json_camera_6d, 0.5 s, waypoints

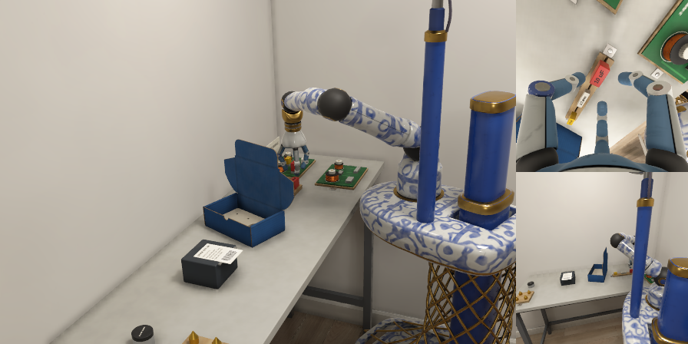R 135 -14 2033, 7 92 39, 91 11 -41, 56, tips 0 -36 147, 31 18 147, -31 18 147. Base. Camera 1691, -6 -93 -37
{"arm": {"position": [0.135, -0.014, 2.033], "rotation": [0.417, -0.387, 0.822, 0.906, 0.105, -0.410], "gripper": 0.056, "thumb": [0.000, -0.036, 0.147], "index": [0.031, 0.018, 0.147], "middle": [-0.031, 0.018, 0.147]}, "base": [0.000, 0.000, 0.000]}

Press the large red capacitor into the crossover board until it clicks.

{"arm": {"position": [0.140, 0.004, 2.038], "rotation": [0.420, -0.374, 0.827, 0.906, 0.112, -0.409], "gripper": 0.048, "thumb": [0.000, -0.033, 0.147], "index": [0.027, 0.016, 0.146], "middle": [-0.027, 0.016, 0.146]}, "base": [0.000, 0.000, 0.000]}
